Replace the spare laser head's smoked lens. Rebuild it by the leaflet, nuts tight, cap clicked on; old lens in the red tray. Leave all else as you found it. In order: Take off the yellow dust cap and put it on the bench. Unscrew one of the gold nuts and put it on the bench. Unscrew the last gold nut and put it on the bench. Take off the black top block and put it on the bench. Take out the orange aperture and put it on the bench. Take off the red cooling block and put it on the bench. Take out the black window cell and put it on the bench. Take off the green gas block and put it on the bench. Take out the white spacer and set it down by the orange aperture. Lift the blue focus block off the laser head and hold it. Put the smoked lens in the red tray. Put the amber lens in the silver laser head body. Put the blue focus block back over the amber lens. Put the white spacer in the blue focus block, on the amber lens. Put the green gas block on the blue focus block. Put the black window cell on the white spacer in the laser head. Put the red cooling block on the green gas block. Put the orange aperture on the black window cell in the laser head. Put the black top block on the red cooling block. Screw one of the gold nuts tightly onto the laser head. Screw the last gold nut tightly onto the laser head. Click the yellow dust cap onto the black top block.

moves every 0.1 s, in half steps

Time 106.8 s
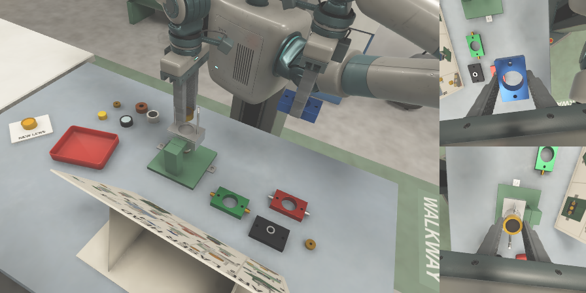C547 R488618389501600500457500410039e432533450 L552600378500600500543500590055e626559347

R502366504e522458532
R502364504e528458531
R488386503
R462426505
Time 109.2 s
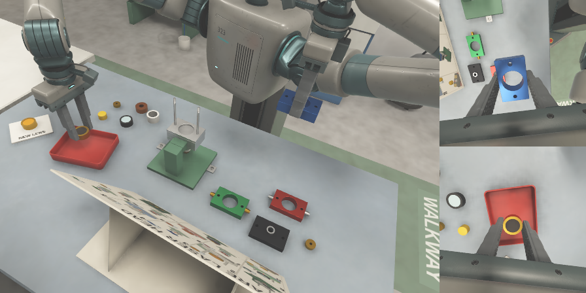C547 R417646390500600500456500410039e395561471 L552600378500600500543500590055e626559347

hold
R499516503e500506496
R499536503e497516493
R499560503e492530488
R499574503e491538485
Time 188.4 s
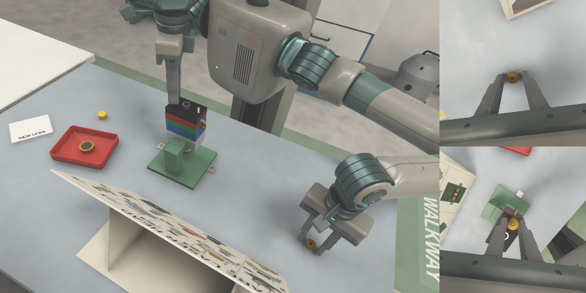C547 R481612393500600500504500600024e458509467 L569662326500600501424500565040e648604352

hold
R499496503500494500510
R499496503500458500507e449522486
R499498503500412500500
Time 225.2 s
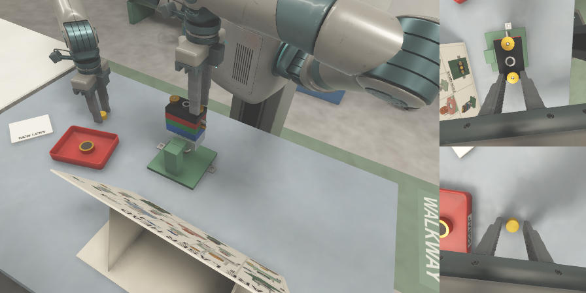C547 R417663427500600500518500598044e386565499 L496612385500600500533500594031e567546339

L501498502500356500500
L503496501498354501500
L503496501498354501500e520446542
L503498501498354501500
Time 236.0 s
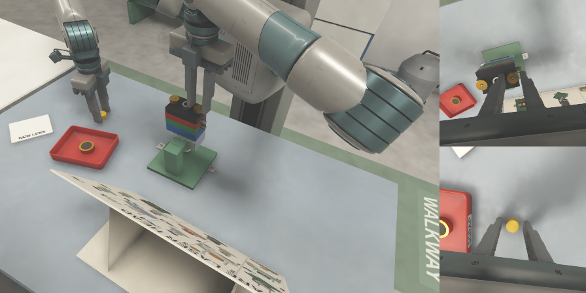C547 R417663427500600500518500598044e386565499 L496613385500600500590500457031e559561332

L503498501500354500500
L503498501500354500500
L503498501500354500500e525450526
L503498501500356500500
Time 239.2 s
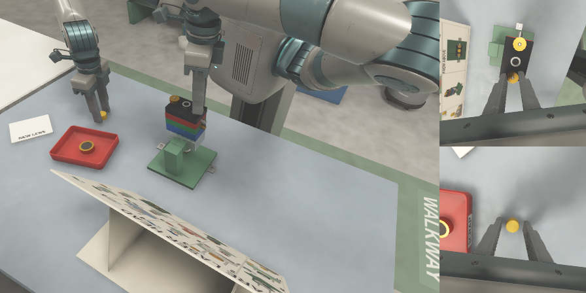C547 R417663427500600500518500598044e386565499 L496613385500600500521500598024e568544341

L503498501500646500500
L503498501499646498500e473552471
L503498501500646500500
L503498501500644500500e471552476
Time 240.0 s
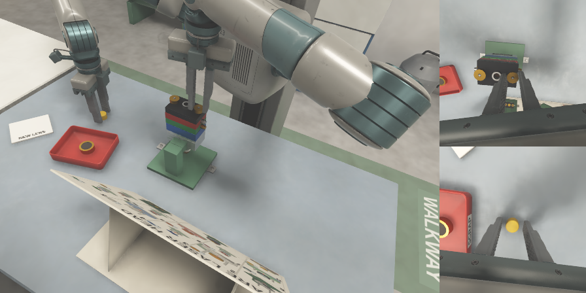C547 R417663427500600500518500598044e386565499 L496613385499600500595500469024e560561332

L503496501499646498500e465556483
L503496501500646500500
L503496501500642500500e468550489
L503496501500608500500
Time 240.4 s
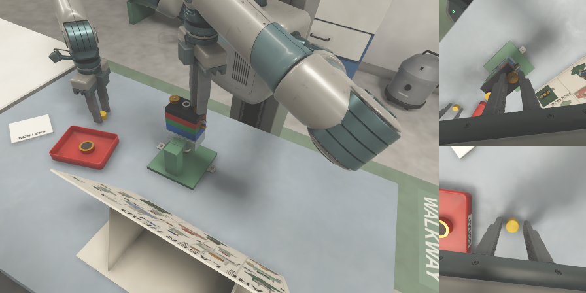C547 R417663427500600500518500598044e386565500 L496613385500600500541500409024e554570329

L503498501500564500500
hold
hold
hold
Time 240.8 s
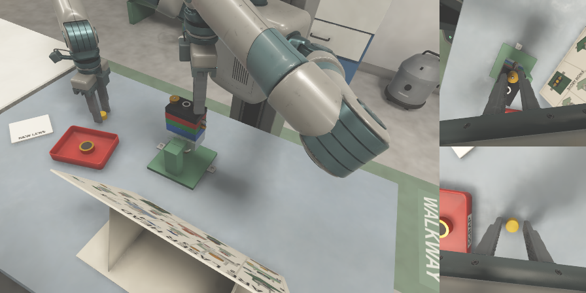C547 R417663427500600500518500598044e386565499 L496612385500600500514500401022e553573329

hold
L503498501500542500500
L503498501500578500500
L503498501500578500500e479530497
L503498501500548500500
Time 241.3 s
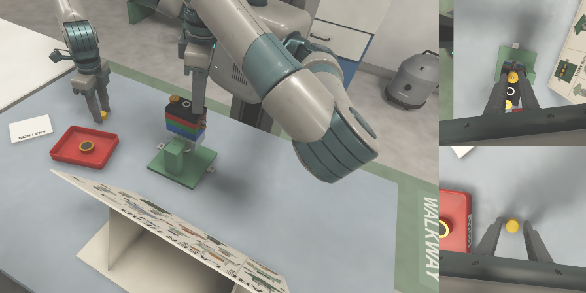C547 R417663427500600500518500598044e386565499 L496612385500600501484500401022e550576328

hold
hold
hold
hold
L503498501498546501500
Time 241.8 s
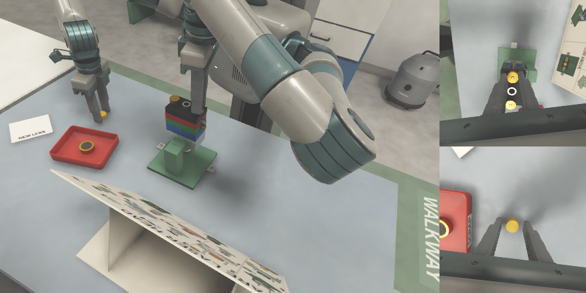C547 R417663427500600500518500598044e386565499 L496612385500600501478501403022e550577328

L503498501498582501500
L503498501498580501500
L503498501500550500500
hold
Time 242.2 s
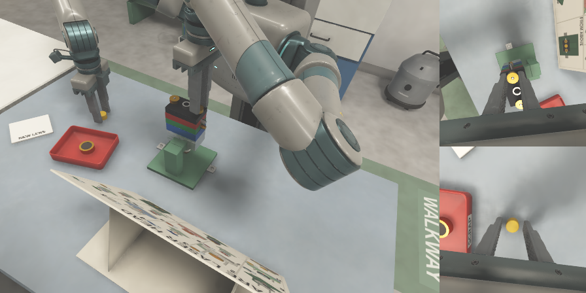C547 R417663427500600500518500598044e386565499 L496612385500600500446500416023e546581328

hold
hold
hold
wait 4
L500498504500464500510e537450503
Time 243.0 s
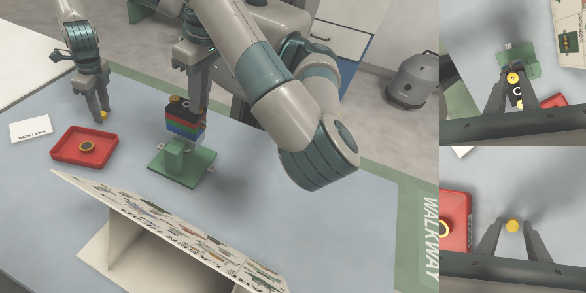C547 R417663427500600500518500598044e386565499 L496612385500600500442500419023e546582328

L499498503500426500508e560414509
L501498502500388500500e566404513
L503498501500368500500
L503498501501360502500e539444513
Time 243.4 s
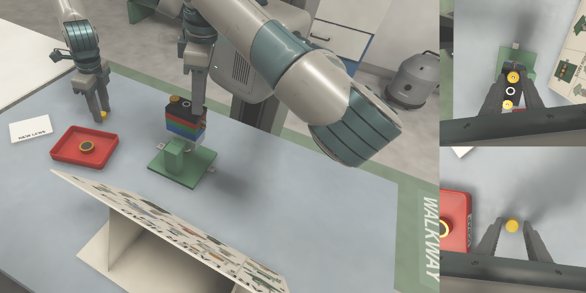C547 R417663427500600500518500598044e386565499 L496612386501600500500500400031e554568330

L502498499501358502500
L503498501501364502500e532452516
L503498501500380500500
L504498503500418500500
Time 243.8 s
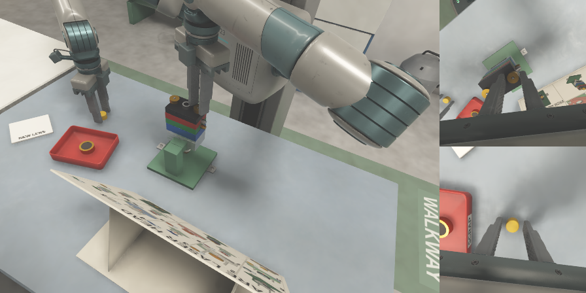C547 R417663427500600500518500598044e386565499 L496612385500600500568500427031e560560332

L501498502500464500469
L501498502501528502500
L500498500501574502500e486530489
L500498500500574500500
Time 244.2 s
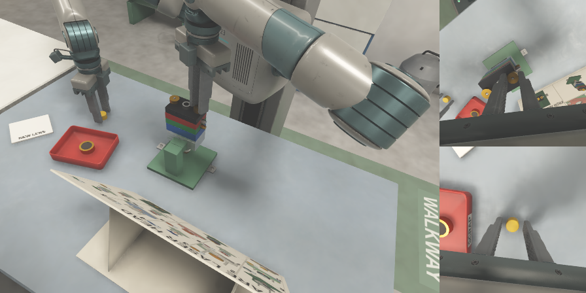C547 R417663427500600500518500598044e386565499 L496612385500600500558500419023e560560332

L501498502500548500500
hold
hold
hold
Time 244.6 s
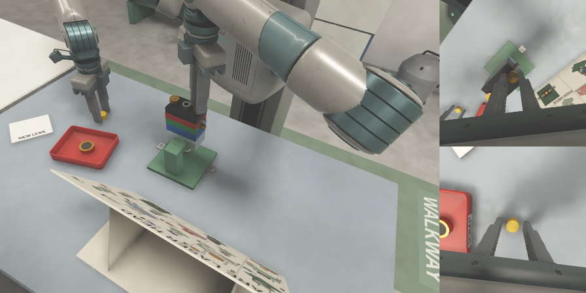C547 R417663427500600500518500598044e386565499 L496612385500600500546500411022e559562332

L504498503500498500500
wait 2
L504498503500540500500
L504498503500576500500e482530491
L504498503500578500500
hold
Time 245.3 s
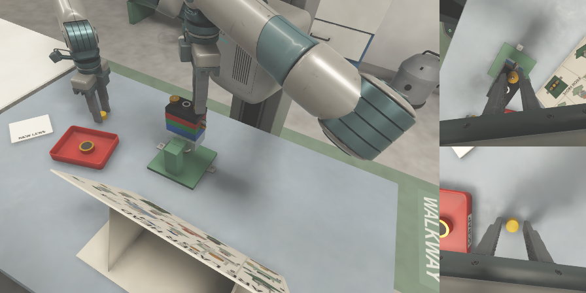C547 R417663427500600500518500598044e386565499 L496612385500600500519500402023e557565331

L501500502500520500500
hold
hold
hold
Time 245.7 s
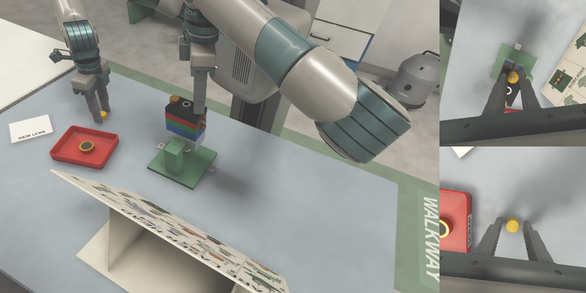C547 R417663427500600500518500598044e386565499 L496612385500600500510500401023e557566330

L501500502500542500500
L501500502500578500500e481530493
L501500502500578500500
hold
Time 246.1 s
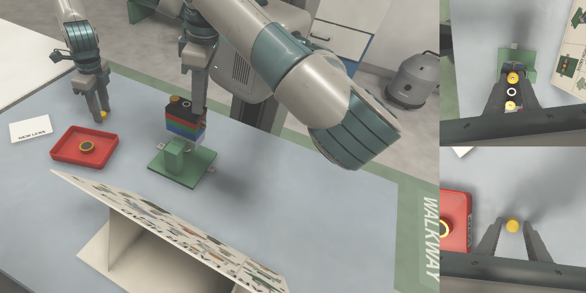C547 R417663427500600500518500598044e386565499 L496612385500600500476500403023e555569330

hold
hold
hold
L497498504501454502510
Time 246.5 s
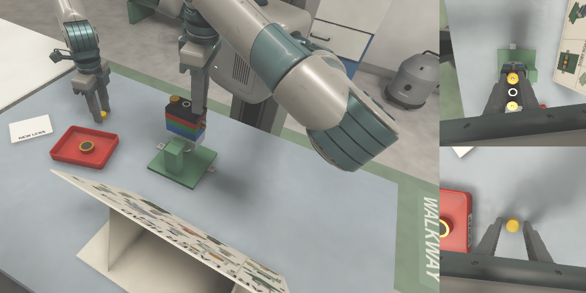C547 R417663427500600500518500598044e386565499 L496612385500600500472500404025e554570329

L497498504501408502508e519470508
L501498502500370500500
L503498501500358500500e532448516
L503498501500356500500
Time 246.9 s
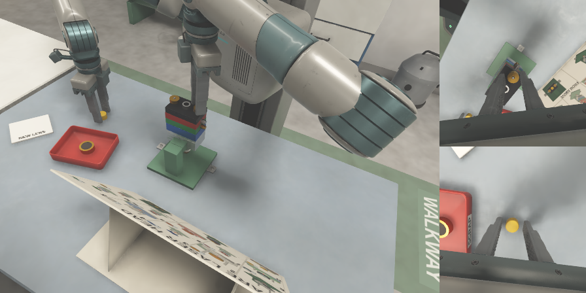C547 R417663427500600500518500598044e386565500 L496613385500600500541500409030e557564331

L503498501501362502500
L503498501501400502500
L503498501500452500469e512484506
L501498502500524500500
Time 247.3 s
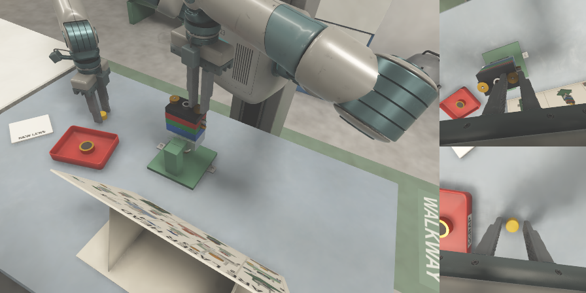C547 R417663427500600500518500598044e386565499 L496612385500600500581500441023e561558333

L501498502500574500500
L501498502500574500500
hold
L497498499499518503500
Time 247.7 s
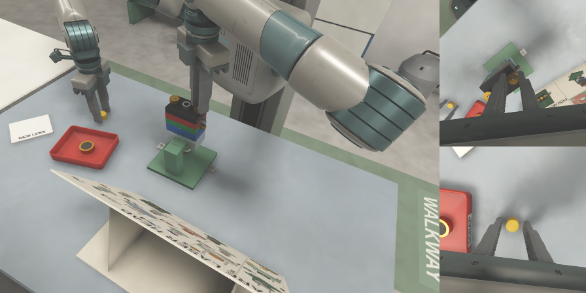C547 R417663427500600500518500598044e386565499 L496612386501600501556500417023e559561332

L497498499499506503500
hold
hold
hold
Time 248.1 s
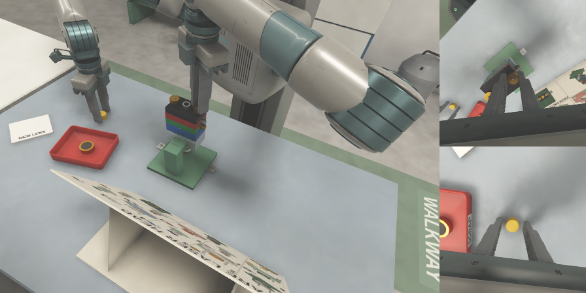C547 R417663427500600500518500598044e386565499 L496612386501600500554500416023e559562332

L497498499498542501500e493512494
L497498499499576503500
L497498499499576503500
L498498501501548502500
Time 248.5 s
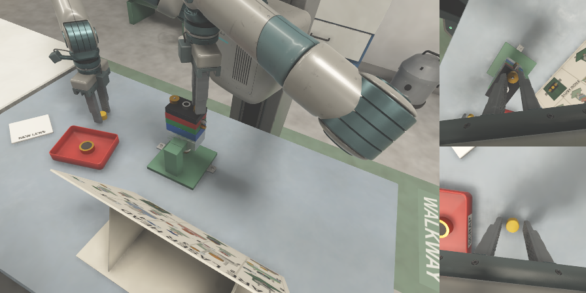C547 R417663427500600500518500598044e386565499 L496612385500600500525500403023e558564331

hold
hold
hold
hold
L504498503500544500500e489516496
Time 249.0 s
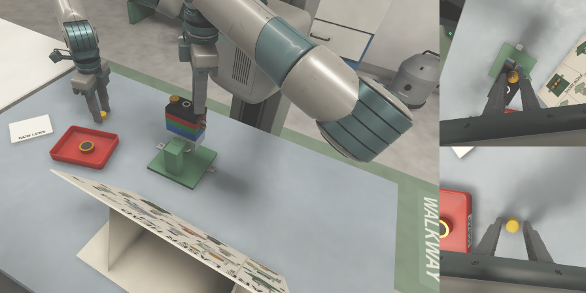C547 R417663427500600500518500598044e386565499 L496612385500600500520500402023e557565330

L504498503500580500500
L504498503500580500500e481528493
hold
hold
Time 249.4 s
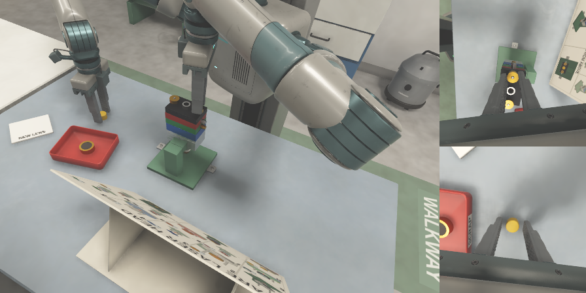C547 R417663427500600500518500598044e386565499 L496612385500600500483500401023e555569330

hold
L503500501500500500500
hold
hold
L503500501500542500500
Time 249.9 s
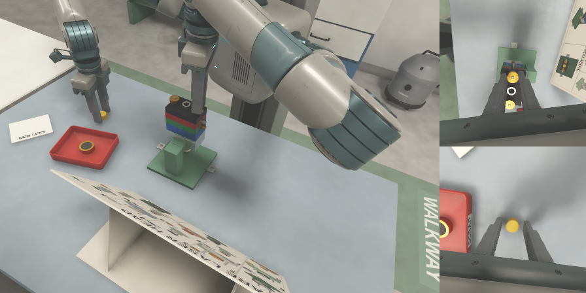C547 R417663427500600500518500598044e386565499 L496612385500600500480500402023e555569330

L503500501500576500500e480532494
L503500501500576500500
L501500502500546500500
hold
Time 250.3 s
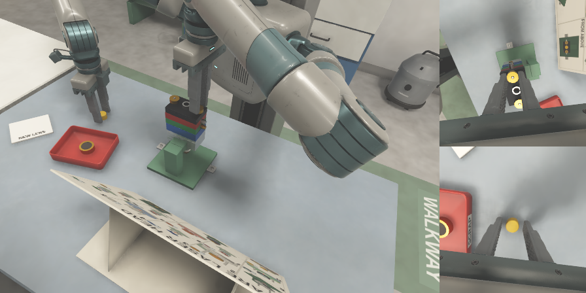C547 R417663427500600500518500598044e386565499 L496612385500600500448500415023e552573329

hold
hold
hold
L503500501500466500510
L503500501500426500508e518474505
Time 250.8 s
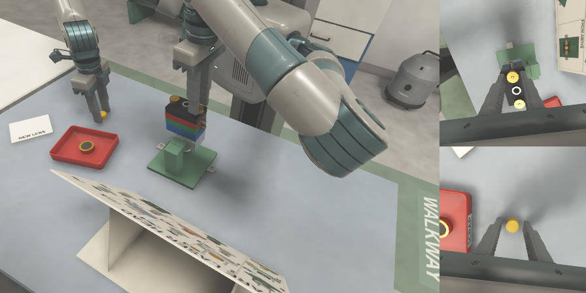C547 R417663427500600500518500598044e386565499 L496612385500600500449500414031e552573329

L503498501500388500500
L503496501500368500500e532450511
L503496501500360500500
L503498501500358500500e532448516
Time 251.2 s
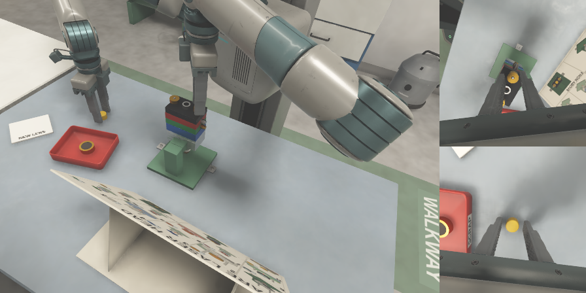C547 R417663427500600500518500598044e386565499 L496612385500600500526500404031e557565331

L501498502500364500500
L501498502500380500500
L501498502500418500500
L503498501501464502469
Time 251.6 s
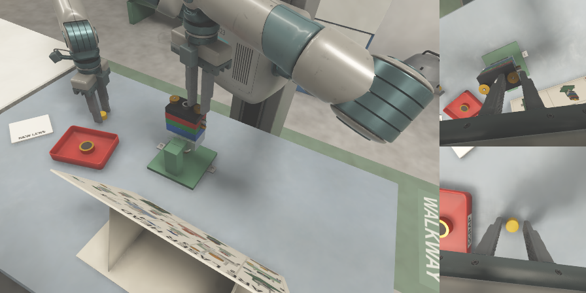C547 R417663427500600500518500598044e386565499 L496612385501600500578500438031e560558333

L503498501501526502500e498510496
L503500501501574502500
L501500502500574500500
hold
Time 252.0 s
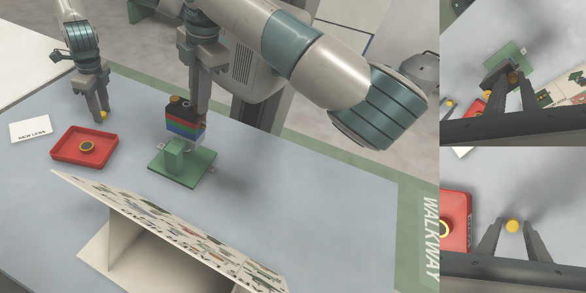C547 R417663427500600500518500598044e386565499 L496612385500600500556500417023e560561332

hold
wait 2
L502500504500500500500
hold
hold
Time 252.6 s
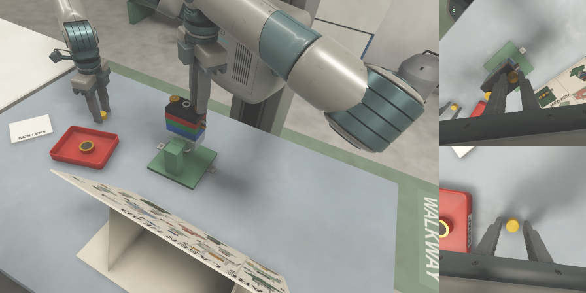C547 R417663427500600500518500598044e386565499 L496612385500600500552500414023e559561332

L502500504500542500500e493516494
L502500504500578500500
L501500502500576500500
L501500502500548500500
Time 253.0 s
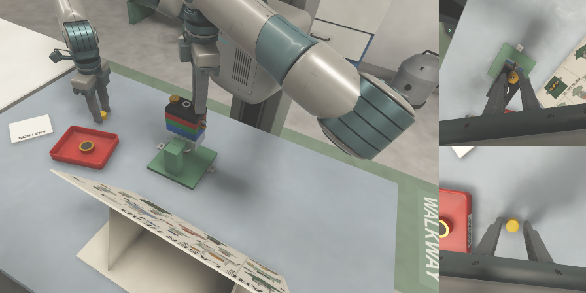C547 R417663427500600500518500598044e386565499 L496612385500600500522500402023e557564331

hold
hold
hold
hold
L499498503501546502500e491516495
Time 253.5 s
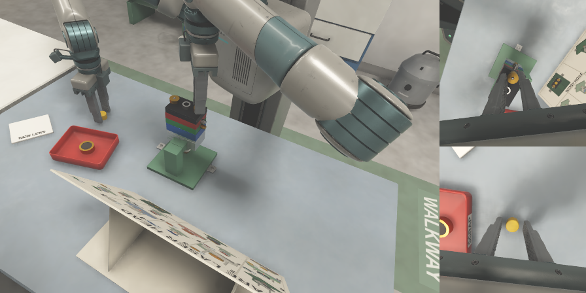C547 R417663427500600500518500598044e386565499 L496612385500600500517500402023e557565331

L499498503501580502500
L499498503501580502500
L501500502500548500500
hold
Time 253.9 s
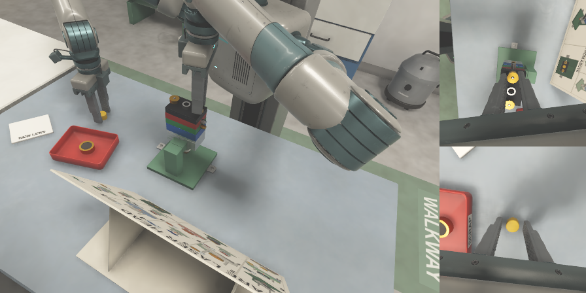C547 R417663427500600500518500598044e386565499 L496612385500600500480500402023e554569330

hold
hold
L501500502500542500500e490514498
L501500502500578500500
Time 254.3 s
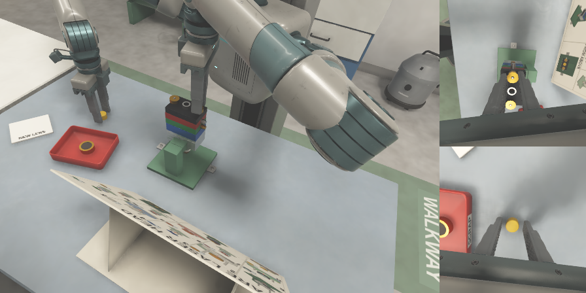C547 R417663427500600500518500598044e386565499 L496612385500600500474500403023e554570329

L501500502500576500500
L503500501500548500500
hold
hold
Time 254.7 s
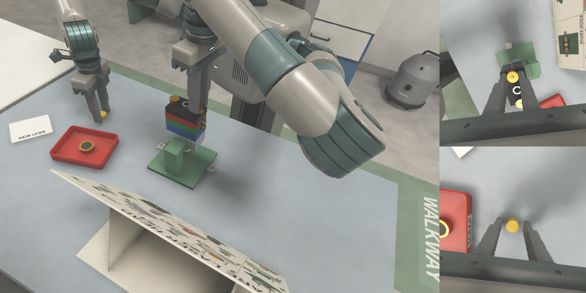C547 R417663427500600500518500598044e386565499 L495612385500600500444500417023e552573329

hold
hold
L503500501500462500510
L503500501500422500508e518474505
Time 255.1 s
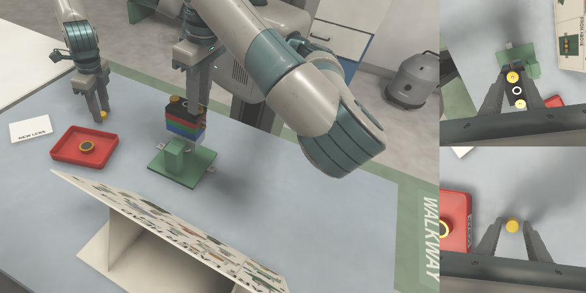C547 R417663427500600500518500598044e386565499 L496613385500600500452500412033e552573329

L503498501500384500500
L503496501500366500500e532450511
L503496501500358500500
L501498502500356500500e534446515
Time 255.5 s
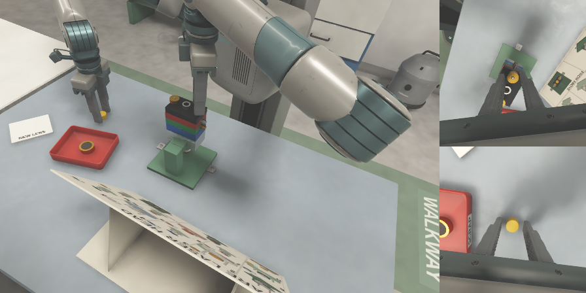C547 R417663427500600500518500598044e386565499 L496612385500600500525500403031e557566331

L501498502500362500500
L503498501500376500500
L503498501501414502500
L503498501501462502469
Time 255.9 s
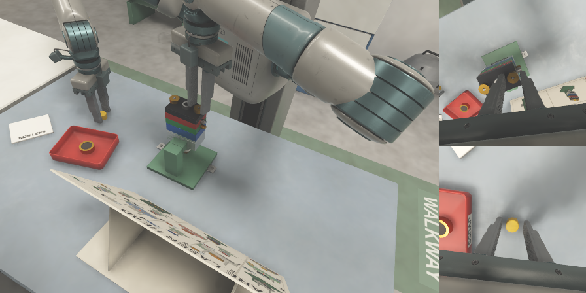C547 R417663427500600500518500598044e386565499 L496612385500600500578500438031e561558333

L503498501501528502500e496508497
L501498502500574500500
L501498502500574500500
hold
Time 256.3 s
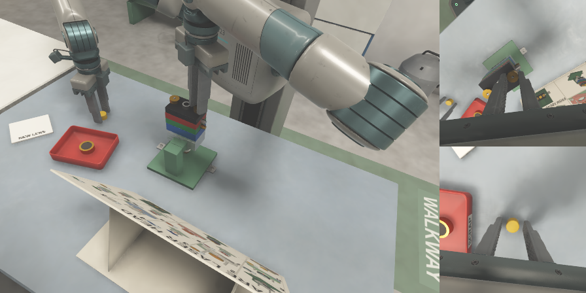C547 R417663427500600500518500598044e386565499 L495612385500600500556500417023e560560332

L504500505500518500500
hold
hold
hold
hold
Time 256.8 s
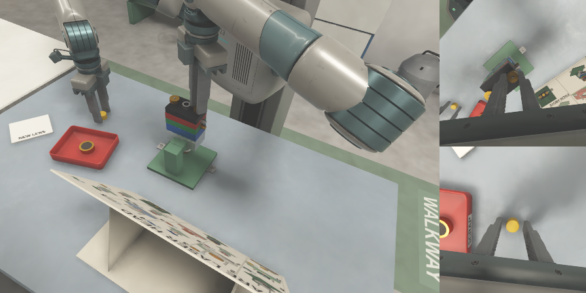C547 R417663427500600500518500598044e386565499 L495612385500600500552500415023e559561332

L504500503500542500500
L504500503500578500500e482532491
L504500503500578500500
hold
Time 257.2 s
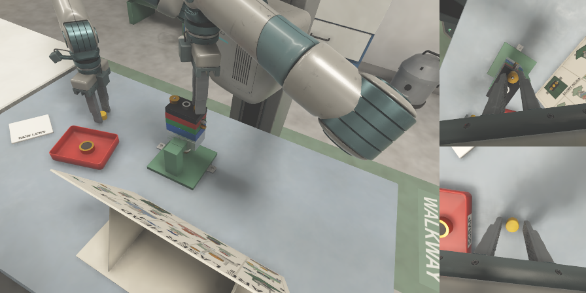C547 R417663427500600500518500598044e386565499 L496612385500600500522500402023e558564331

hold
hold
L499500503500504500500
hold
hold
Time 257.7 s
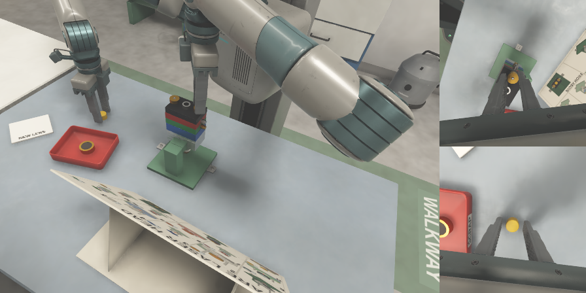C547 R417663427500600500518500598044e386565499 L496612385500600500517500402023e557565331

L499500503500544500500
L499500503500580500500e483528492
L499498503500580500500
hold
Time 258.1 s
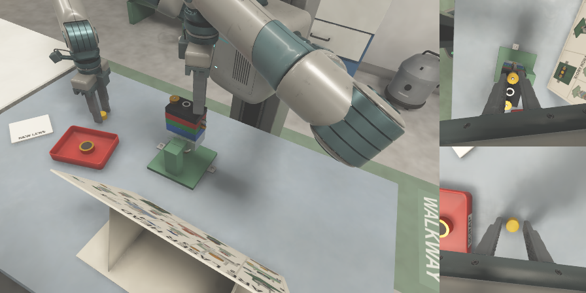C547 R417663427500600500518500598044e386565499 L496612385501600500486500401023e555568330

L497498504501518502500
hold
hold
hold
